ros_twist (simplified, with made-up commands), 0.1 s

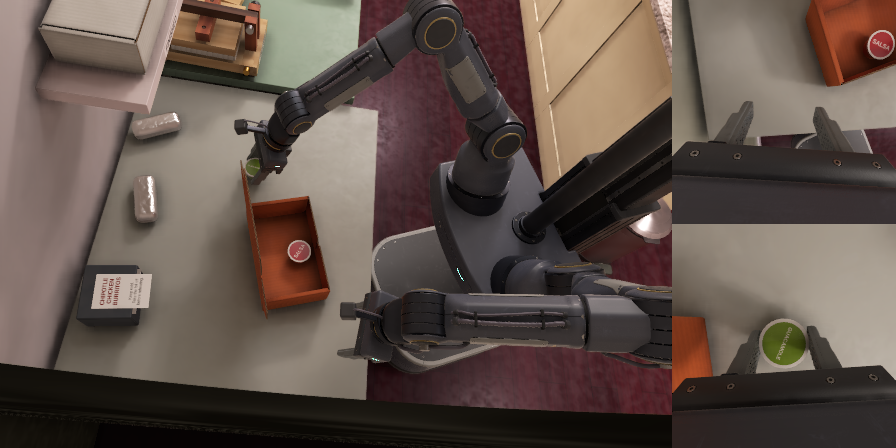R 608 -301 35, 37 -3 -93, -8 -100 0, 52. L 532 145 151, 30 -17 -94, -49 -87 0, 70. Base. Camera 739 267 1027, -26 -35 -90, -94 29 15

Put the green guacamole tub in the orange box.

right_twist: {linear: {x: 0.000, y: 0.055, z: 0.197}, angular: {x: 0.00, y: 0.00, z: 0.00}}
right_gripper: {position: 0.050}
left_twist: {linear: {x: 0.000, y: 0.000, z: 0.000}, angular: {x: 0.00, y: 0.00, z: 0.00}}
left_gripper: {position: 0.070}
cmd_vel: {linear: {x: 0.000, y: 0.000}, angular: {z: 0.00}}
